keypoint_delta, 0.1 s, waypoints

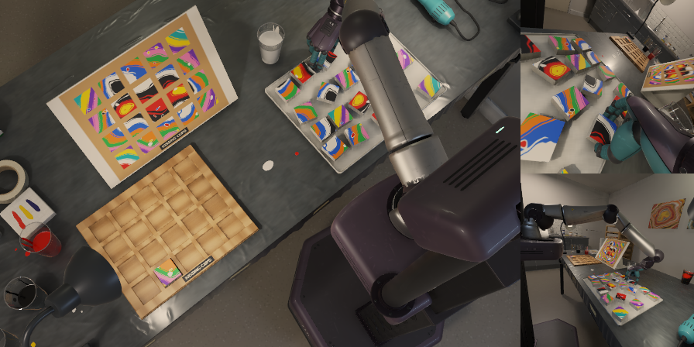R 177 1425 853, 0 100 0, -62 0 -78, 46, tips 15 16 124, 24 77 126, 6 77 125, -10 41 64, -21 39 58. Base. Camera 1448, 0 94 34, 100 0 0

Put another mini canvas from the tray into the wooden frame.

R500498500491501489510500510t501514498i499493499m500494498r500500498l501500498 B500500500
